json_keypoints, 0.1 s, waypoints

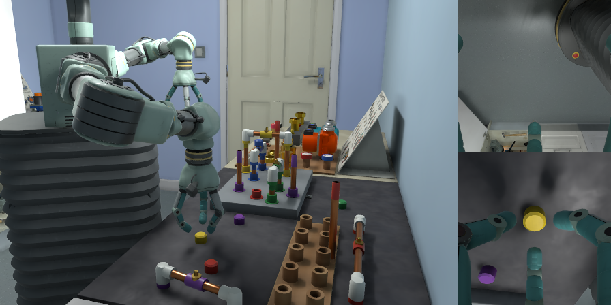R 295 -356 46, 0 0 -100, -67 74 0, 44, tips 0 -30 147, 26 15 146, -26 15 146. L 334 302 216, 0 0 -100, 0 -100 0, 142, tips 0 82 147, 71 -41 147, -71 -41 147. Base. Camera 181 -1216 441, 20 95 -25, 98 -21 0
{"right": {"points": [294.8, -356.7, 165.9, 316.0, -379.9, 45.7, 273.3, -332.6, 46.0], "thumb": [0.0, -29.6, 146.6], "index": [26.0, 15.1, 146.2], "middle": [-26.0, 14.9, 146.3]}, "left": {"points": [334.5, 301.6, 336.5, 334.3, 220.7, 216.4, 334.2, 382.8, 216.6], "thumb": [0.0, 82.0, 146.6], "index": [71.1, -41.0, 146.5], "middle": [-71.1, -41.0, 146.5]}, "base": [0.0, 0.0, 0.000]}

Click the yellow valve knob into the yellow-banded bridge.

{"right": {"points": [294.8, -356.5, 165.4, 316.3, -379.8, 45.3, 273.4, -332.2, 45.5], "thumb": [0.0, -28.5, 145.7], "index": [26.3, 15.2, 145.5], "middle": [-25.6, 14.9, 145.6]}, "left": {"points": [334.0, 302.1, 336.4, 334.0, 221.2, 216.3, 333.9, 383.3, 216.5]}}
